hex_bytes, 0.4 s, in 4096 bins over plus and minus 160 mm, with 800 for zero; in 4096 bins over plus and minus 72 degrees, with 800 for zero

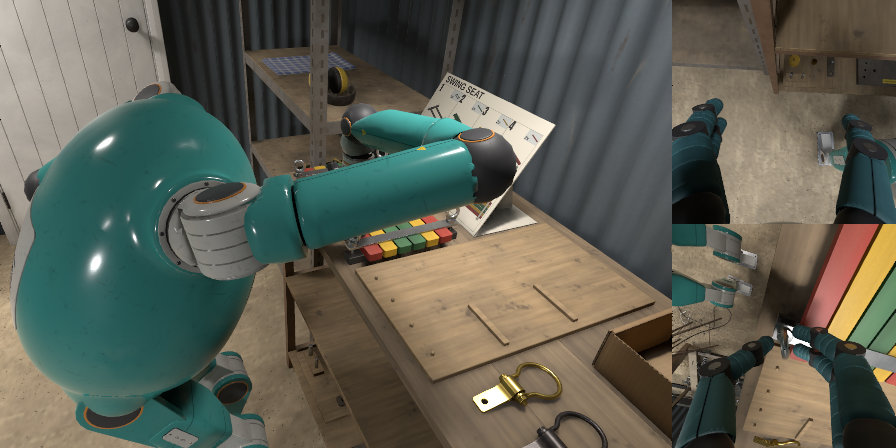R 54 542 795, -1 100 0, 72 1 69, 20, tips 0 -20 145, 12 17 147, -12 17 147. L -278 858 1069, 47 86 19, 38 0 -92, 126, tips 0 75 145, 12 -74 147, -12 -74 147. Base. Camera 1441, 2 55 83, 100 -3 0

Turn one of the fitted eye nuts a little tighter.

7FE8048018007FE899F2680083D8008007B88018007B8801800800800800800800000800800800800800800800800800800800800
